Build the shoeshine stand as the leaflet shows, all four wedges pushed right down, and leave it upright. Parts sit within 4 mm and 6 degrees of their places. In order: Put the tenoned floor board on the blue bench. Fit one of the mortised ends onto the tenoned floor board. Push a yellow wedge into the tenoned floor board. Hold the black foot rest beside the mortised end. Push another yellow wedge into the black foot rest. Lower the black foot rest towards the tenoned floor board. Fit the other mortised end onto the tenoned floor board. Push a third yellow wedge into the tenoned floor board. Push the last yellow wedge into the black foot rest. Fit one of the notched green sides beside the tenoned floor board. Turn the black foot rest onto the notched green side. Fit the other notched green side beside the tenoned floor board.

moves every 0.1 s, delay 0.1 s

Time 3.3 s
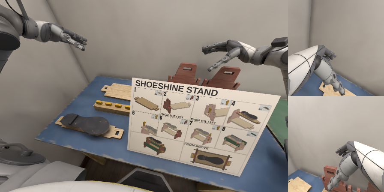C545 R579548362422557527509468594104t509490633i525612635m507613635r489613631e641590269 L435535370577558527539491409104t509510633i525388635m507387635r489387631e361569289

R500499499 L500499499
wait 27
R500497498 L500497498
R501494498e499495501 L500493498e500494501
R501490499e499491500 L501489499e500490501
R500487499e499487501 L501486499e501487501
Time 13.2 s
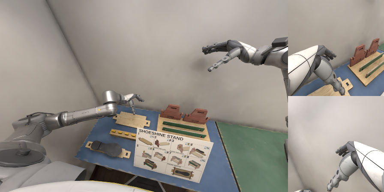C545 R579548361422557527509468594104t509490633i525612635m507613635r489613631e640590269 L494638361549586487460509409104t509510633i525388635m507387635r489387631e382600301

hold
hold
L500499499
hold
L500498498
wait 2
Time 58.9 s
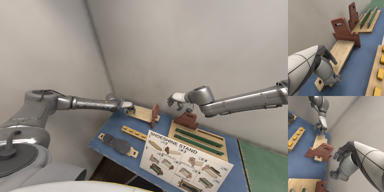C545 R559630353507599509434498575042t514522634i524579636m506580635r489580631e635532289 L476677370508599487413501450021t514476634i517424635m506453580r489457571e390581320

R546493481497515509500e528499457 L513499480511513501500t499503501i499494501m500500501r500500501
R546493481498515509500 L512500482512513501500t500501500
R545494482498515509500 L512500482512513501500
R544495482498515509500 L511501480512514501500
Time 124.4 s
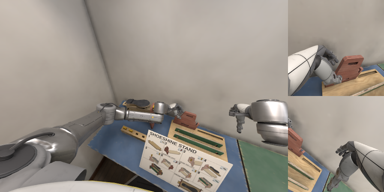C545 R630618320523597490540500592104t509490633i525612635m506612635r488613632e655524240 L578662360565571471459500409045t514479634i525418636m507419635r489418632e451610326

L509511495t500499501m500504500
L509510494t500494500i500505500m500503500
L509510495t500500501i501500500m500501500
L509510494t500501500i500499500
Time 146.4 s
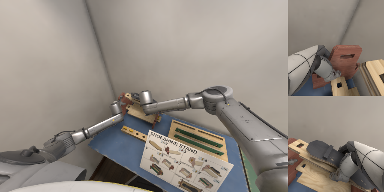C545 R502651383474596512543500590052t513516634i525584635m506584635r489585631e582574318 L455675400547567557587476457010t516466634i526440636m507440635r490440631e402626290

R498499499500500498500t500530493 L502500498500500501500t501479493
R498500500500500498500t500530493 L502500498500500502500t501479493
R497502501499500497500t500530493 L503500497501501502500t501479493
R497503501498500496500t500530493r500496500 L503500497501500502500t501479493
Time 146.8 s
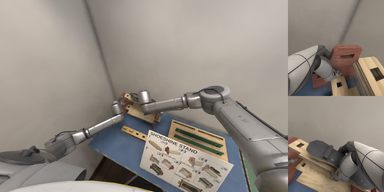C545 R500652383477597511542500591052t513516634i525584635m506584635r489585631e578574319 L456675400546568558587479456010t516466634i526440636m507440635r490440631e403627290

R497503500498500496500t500530493 L503500497501500502500t501479493
R497504500499500496500t500530493 L502500498501500502500t501479493
R498504500499501496500t500530493 L502500498t501479493
R498502499499501497500t500530493 L502500498501500501500t501479493
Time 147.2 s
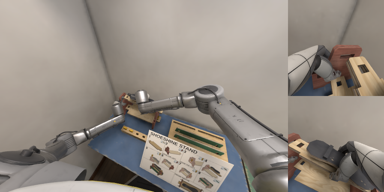C545 R499654384482598508542500591052t513516634i525584635m506584635r488585632e574574319 L456675400544568559588481456010t516466634i526440636m507440635r490440631e404627290

R500500499t500530493 Lt501479493
Rt500530493 Lt501479493
R501498499500500500500t500530493 Lt501479493i497512495
Rt500530493 Lt501479493
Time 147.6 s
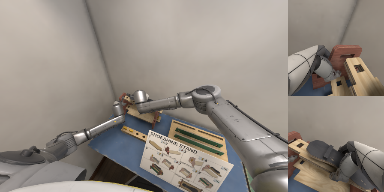C545 R499655384485599508543500590052t513516634i525584635m506584635r488585632e572575319 L457675400544568559588482456010t516466634i526440636m507440635r490440631e404628289

Rt500530493 Lt501479493
R501498498t500530493 Lt501479493i498512496
Rt500530493 Lt501479493
Rt500530493 Lt501479493
Rt500530493 L502500498t501479493i498512495
R501499499500500500500t500530493 L503500497500500502500t501479493
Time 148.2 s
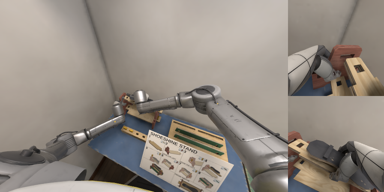C545 R499655384485599507543500590052t513516634i525584635m506584635r488585632e572575319 L457675400544568559588482456010t516466634i525440636m507440635r490440631e404628289

Rt500530493 L503500497t501479493
R500499498500500499500t500530493 L503500497501500502500t501479493
R500499498t500530493 L504500497502500503500t501479493
R501499499t500530493 L505500497502500504500t501479493
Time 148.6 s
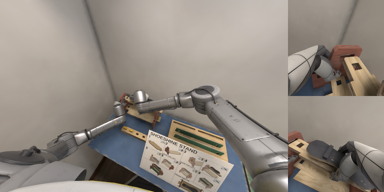C545 R499655384486599507542500591052t513516634i525584635m506584635r488585632e571575319 L457675399541568560588485456010t516466634i525440636m507440635r490440631e405628289

R501499499500500500500t500530493e496498501 L504500497501500503500t501479493
Rt500530493 L503500497501500502500t501479493
Rt500530493 L502500498501500502500t501479493
R501498499t500530493 Lt501479493
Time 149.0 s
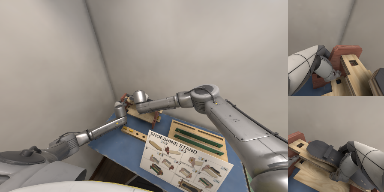C545 R499656384486599507542500591052t513516634i525584635m506584635r488585632e570574320 L459675399539569562589490456010t516466634i525440636m507440635r490440631e406629289

R501498499500500499500t499530493 L501500498t501479493
Rt499530493 L502500498500500501500t501479493
Rt499530493 Lt501479493
R501499498t499530493 Lt501479493
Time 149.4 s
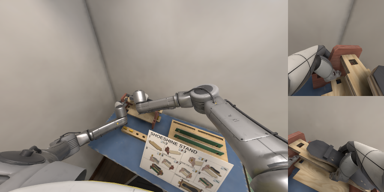C545 R499656384487599507542500591052t513516634i525584635m506584635r488585632e570574320 L459675398538569562589491456010t516466634i525440636m507440635r490440631e407629289

R501499498500500500500t499530493 L501500498501500501500t501479493
Rt499530493 L502500498t501479493
Rt499530493 L502500498500500501500t501479493
Rt499531493 L503500498500501502500t501479493
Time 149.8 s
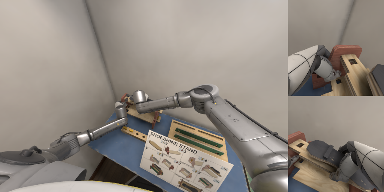C545 R499656384487599506542500591052t513516634i525584635m506584635r488585632e570574320 L459675398537569562589492456010t516466634i525440636m507440635r490440631e407629289

Rt499531493 L503500497501501502500t501479493
Rt499531493 L503500497501500502500t501479493
Rt499530493 L503500497501500503500t501479493e503500504
Rt499530493 L503500497501500503500t501479493e503500505
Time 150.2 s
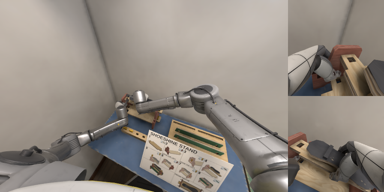C545 R499656384487599506542500591052t513516634i525584635m506584635r488585632e570574320 L460675398535569563589496455010t516466634i525440636m507440635r490440631e408630289

Rt499530493 L502500498t501479493
Rt499531493r501496499 Lt501479493
Rt499531493 Lt501479493
Rt499531493 Lt501479493
Rt499530493 Lt501479493
Rt499530493 Lt501479493
Rt499531493r500496500 Lt501477492i498513495r499504498
Rt499531493 L502499498t503470488i497517493m499507497r499505498
Rt499531493 L503498497500499501500t503469487i497518492
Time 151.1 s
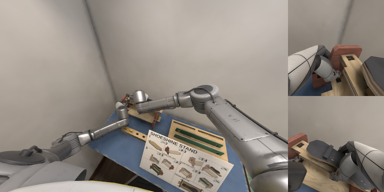C545 R499656384487599506542500591052t513516634i525584635m506584635r489585631e570574320 L460674398534569564589498455010t516466634i525440636m507440635r489440631e408630290

Rt499530493 L506497495t503469487m499508496
Rt499530493 L508497494t503469487i496518492
Rt499530493 L509497494t503469487r501506497
Rt499531493 L510497494t503468487i494518492
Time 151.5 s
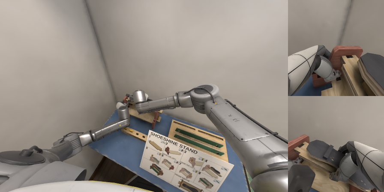C545 R499656384487599506542500591052t513516634i525584635m506584635r489585632e570574319 L462674396532570564590499456009t516466634i527441636m506440635r489440631e410630290

Rt499531493 L510497494t503469487
Rt499531493 L510497495t503469487r500504498
Rt499531493 L509498495t503469487
Rt499531493 L509498495t503469488e505500504
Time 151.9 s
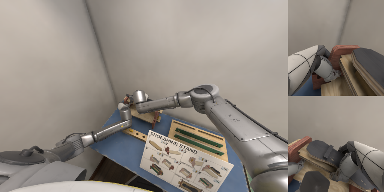C545 R499656384487599506542500591052t513516634i525584635m506584635r489585632e570574319 L466674395532570564590499456009t516466634i525440636m506440635r490440630e412632289

Rt499531493 L506498496t503469488
Rt499531493 Lt502469488
Rt499531493 Lt502470487
Rt499531493m500490498 Lt502470487
Rt499531493 Lt502470487
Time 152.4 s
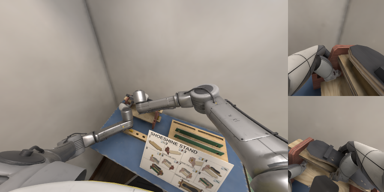C545 R499656384487599506542500591052t513516634i525584635m506584635r489585632e570574319 L468674394532570564590499456009t516465634i524440636m506439635r490439630e413632290

Rt499531493 Lt502470487
Rt499531493 L502498498t501474490i497518492r500504499
Rt499531493 Lt500487496i499508497m500504498r500502499
Rt499531493 Lt500501500i501500500m500499500r500500499
Rt499531493 Li500499500r500499500
Rt499531493
Rt499531493 Lt500501500i499500500m500500499r500499500
Rt499531493 Lt500502500i500499500m500499500r500498500
Rt499531493 Lt499505500i500495499m500494500r500495500
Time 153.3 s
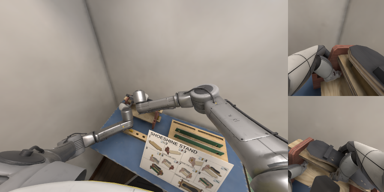C545 R499656384487599506542500591052t513516634i525584635m506584635r489585632e570574320 L468674394532570564590499456014t516467634i525437637m506437636r490437631e413632290

Rt499530493 Lt499507500i500489498m500490499r500490500
Rt499530493 Lt499508500i500486498m500488499r500489500
Rt499531493 Lt499509500i500488500m500489500r499489501
Rt499531493 Lt499506500r499492501
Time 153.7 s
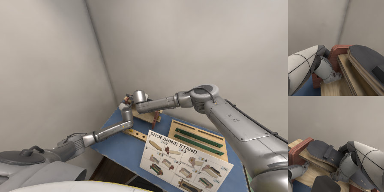C545 R499656384487599506542500591052t513516634i525584635m506584635r489585632e569574320 L468674394533570564590498456030t515473634i525427635m506427635r489428631e413632290

Rt499531493 Lt500503500
Rt499531493
Rt499531493 Lt500499500
Rt499531493
Rt499531493
Rt499531493
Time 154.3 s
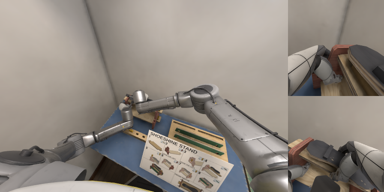C545 R499656384487599506542500591052t513516634i525584635m506584635r489585632e570574320 L468674394532570564590498456042t514478634i525420635m506421635r489420632e413632290

Rt499531493
Rt499531493
Rt499531493
Rt499531493
Rt499531493
Rt499531493
Rt499531493
Rt499531493r499495499
Rt499531493
Rt499531493 L498498492
Rt499531493r500496499 L494497483
Rt499530493 L489496474
Rt499531493 L485496467e480500479
